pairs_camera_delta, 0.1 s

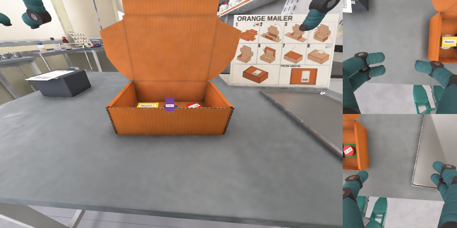R 260 -134 157, -1 64 77, 100 -4 4, 110, tips 0 -64 146, 12 63 147, -12 63 147. L -248 -140 185, 0 64 77, 100 6 -5, 45, tips 0 32 130, 12 -30 130, -12 -30 130. Base. Head 0 34. Camera 190, 0 -82 -57

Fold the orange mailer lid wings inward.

R: position x=-2 y=-8 z=+10 rotation rx=+0.5 ry=-4.0 rz=-2.1 grip=-16 thumb thumb_x=+0 thumb_y=+7 thumb_z=+0 index index_x=+0 index_y=-10 index_z=+0 middle middle_x=+0 middle_y=-11 middle_z=+0 | L: position x=-2 y=-8 z=+7 rotation rx=+0.5 ry=+4.0 rz=+2.1 grip=+1 thumb thumb_x=+0 thumb_y=+1 thumb_z=-1 index index_x=+0 index_y=+0 index_z=+0 middle middle_x=+0 middle_y=+0 middle_z=+0 | base forward=+0 left=+0 turn_left=+0.0 | head pan=+0.1 tilt=-0.1
